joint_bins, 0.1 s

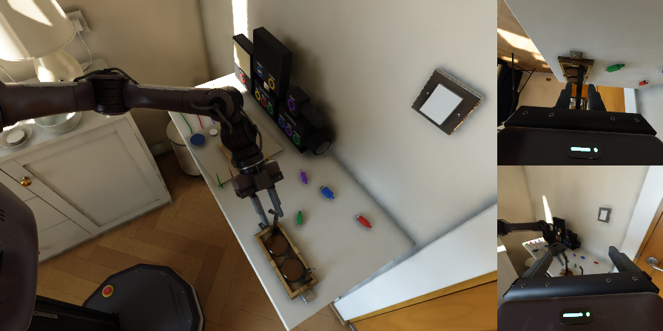R joints -17 48 55 123 -65 30 -123, 443 -316 339, 66 74 -11, 75 -65 13, 110. L joints 58 26 -59 74 -62 6 39, 568 -39 69, 6 -76 -65, 100 9 -1, 30. Torso joints 731. Base. Camera 422 -266 662, 21 53 -82, 92 -40 -2

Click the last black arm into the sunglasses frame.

128 128 128 128 128 128 128 255 128 137 132 134 123 132 129 70 128 128 128 128
